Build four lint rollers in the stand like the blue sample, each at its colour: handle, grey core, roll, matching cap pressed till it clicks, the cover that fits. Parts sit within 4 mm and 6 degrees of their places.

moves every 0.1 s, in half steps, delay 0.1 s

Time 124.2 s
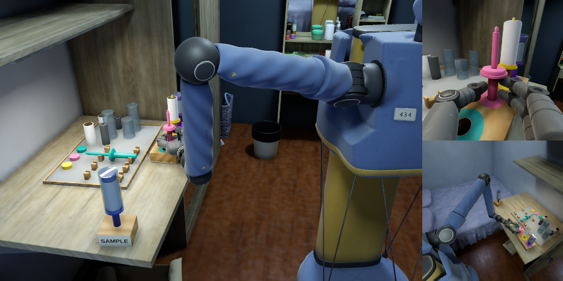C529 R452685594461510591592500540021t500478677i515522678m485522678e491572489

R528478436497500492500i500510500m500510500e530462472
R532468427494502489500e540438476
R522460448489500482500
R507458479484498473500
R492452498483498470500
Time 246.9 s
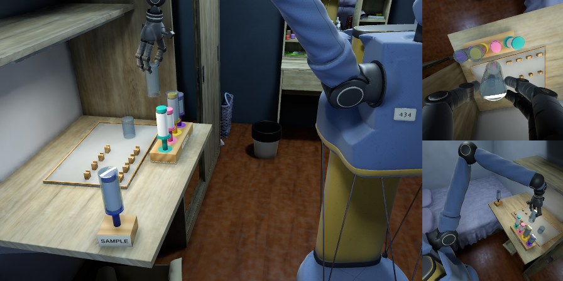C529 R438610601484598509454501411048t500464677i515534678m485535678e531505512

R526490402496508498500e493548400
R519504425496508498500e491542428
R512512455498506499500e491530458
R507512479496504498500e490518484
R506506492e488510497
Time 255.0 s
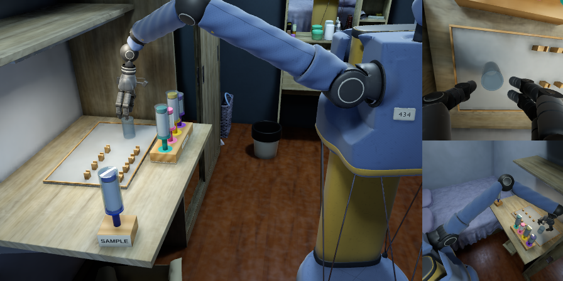C529 R400672628484598493491491401065t500455677i515543678m485543678e487548557

R503542497t500505500i500495500m500495500e499508530
R503530499t500505500i500495500m500495500e499504530
R503514499t500505500i500495500m500495500e500502524
Rt500505500i500495500m500495500e502500521
Rt500501500i500495500m500495500
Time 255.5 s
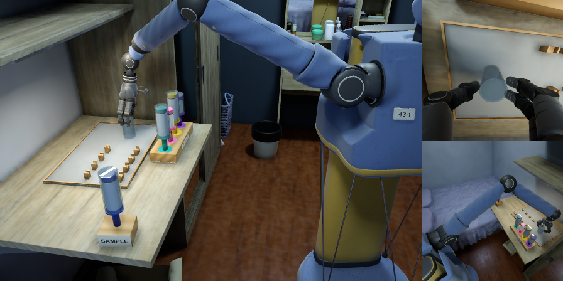C529 R400681628484598493491491401050t500463677i515535678m485536678e489546564

Ri500495500m500501500e501502516
Rt500503499i500499499m500499499
R503492497500498500500t500507498i500498499m500497499
R507476494500494500500
R513456491500488500500t500506499i500497499e514478509
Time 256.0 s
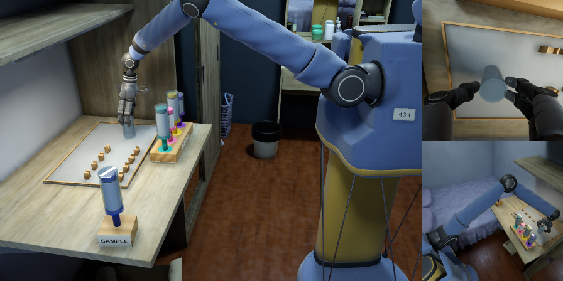C529 R400680628484599493492491401048t500464676i515534678m485535678e490544565

R526436481500482500500i500496499e526458505
R536424475501478498500
R538426469501474498500
R538432469501468498500
R543430465498466499500
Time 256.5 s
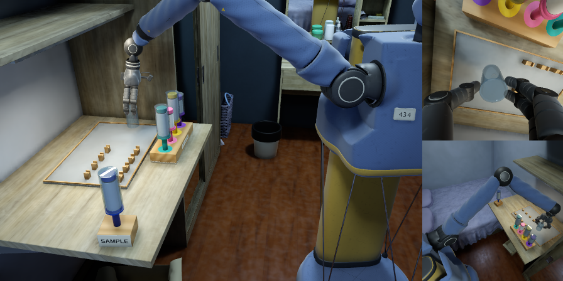C529 R408663622486599491512492401048t500464676i515534678m485535678e497532561

R552424460498468499500e524466467
R556420460499468497500e526468459
R558426456499466497500
R558434456499466497500
R560440457499468497500e517482453
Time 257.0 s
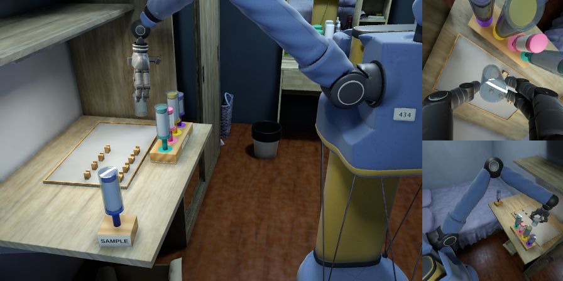C529 R423642609490599487545493411048t500464676i515534678m485535678e509518546

R566446453498470499500e516488446
R574452450496474498500e525482446
R579462448496474498500
R575474453496474498500
R555490466499482497500
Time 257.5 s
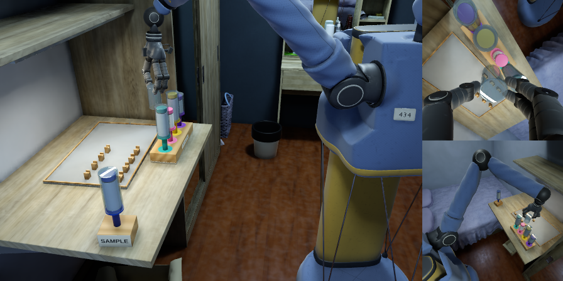C529 R440631597493599484565492424048t500464676i515534678m485535678e516512531

R533502482499490497500
R517504492
R510502498498498499500
R506498501498498499500
hold
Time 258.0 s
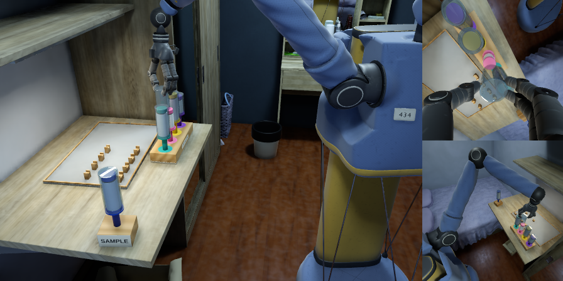C529 R447632593495598483570491429048t500464676i515534678m485535678e519511525

hold
hold
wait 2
R503498503
hold
hold
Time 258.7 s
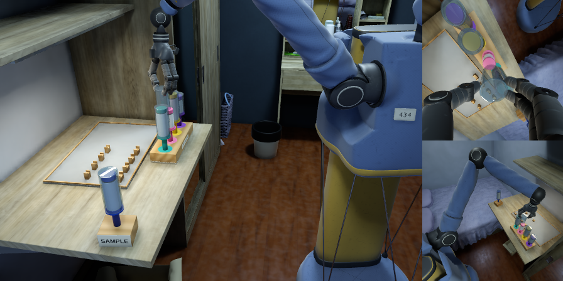C529 R447632593496598483570491429048t500464676i515534678m485535678e519511525

hold
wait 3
R511502518499500502500
R522508534e481514518
R520522529499500502500
R513536515
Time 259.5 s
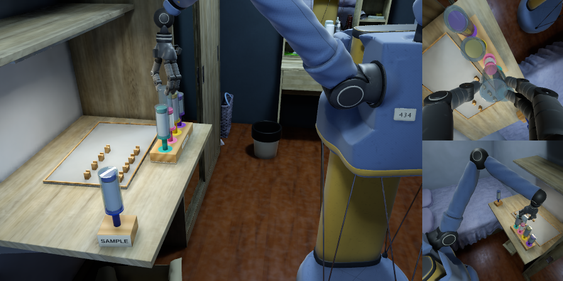C529 R449633598494598482570491429048t500464676i515534678m485535678e518511527

R506548505
R502554501
R502562501e459540503
R504566502e459542503
R504550502e467534505
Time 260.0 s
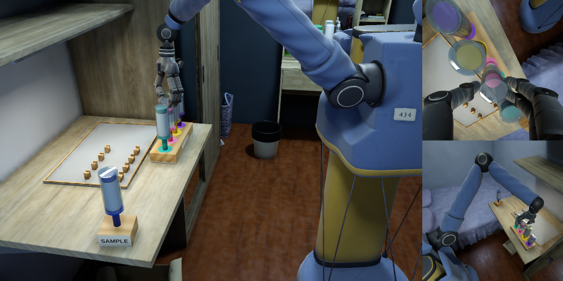C529 R450651599495598482570491429048t500464676i515534678m485535678e509520528

R504528502
R504510500
R504502500
hold
hold
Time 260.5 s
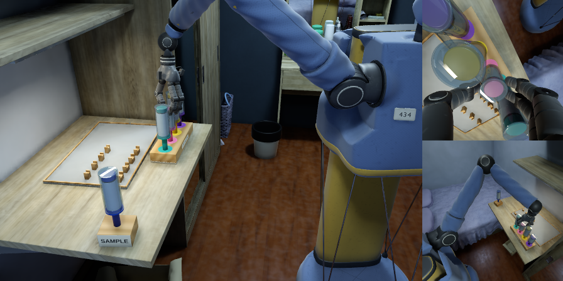C529 R450655599494598482570491429048t500464676i515534678m485535678e507522528

Rt500503500i500497500
R500494500t500501500i500499500m500499500
R503474499t500499500i500501500m500501500
R504450500t500498500i500502500m500502500
R504422500t500497500i500504500m500504500e526472505
R509406500t500496500i500505500m500505500e534466503
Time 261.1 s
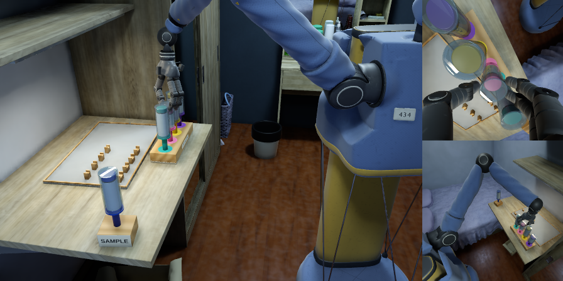C529 R450645599494598482570491429052t500462677i515536678m485537678e512517527

R533412495t500489500i500512500m500512500e538464493
R561430493t500481500i500519500m500519500e540468481
R583454488t500480500i500520500m500519500e537476468
R597472485e531486461
R604482489e527490462
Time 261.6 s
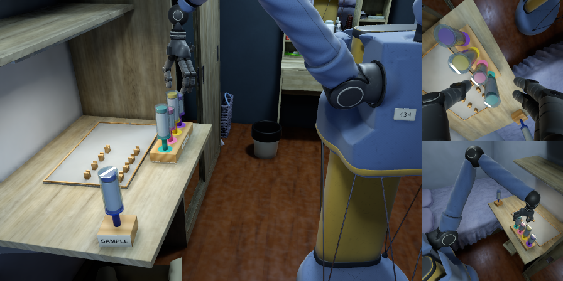C529 R467629596493598483570492429095t500440677i515558678m485558678e524508518

R606488490e523494464
R607492492e520496467
R603496492i500501500e516500470
R582498494e508504477
R557498496499500497500e500506485
